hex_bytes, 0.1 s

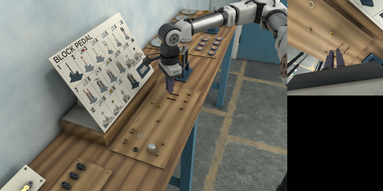R 64 565 771, 0 100 0, -33 0 94, 9. Camera 643, -4 61 79, 100 7 0

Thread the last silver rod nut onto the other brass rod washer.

77D8787AD802805610F07
